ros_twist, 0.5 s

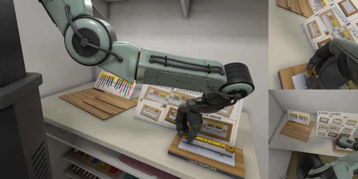R 133 -490 56, 2 0 -100, 99 13 2, 15, tips 18 39 148, 32 72 149, 7 73 150, -13 52 68. Base. Camera -353 -258 384, 94 -8 -32, -8 -100 3

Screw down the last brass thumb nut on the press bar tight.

twist: {linear: {x: -0.001, y: 0.001, z: -0.001}, angular: {x: 0.00, y: 0.00, z: -0.65}}
gripper: {position: 0.000}
thumb: {thumb_x: 0.002, thumb_y: 0.000, thumb_z: 0.001}
index: {index_x: 0.000, index_y: 0.000, index_z: 0.000}
middle: {middle_x: 0.001, middle_y: -0.002, middle_z: 0.000}
ring: {ring_x: 0.000, ring_y: 0.000, ring_z: 0.000}
cmd_vel: {linear: {x: 0.000, y: 0.000}, angular: {z: 0.000}}
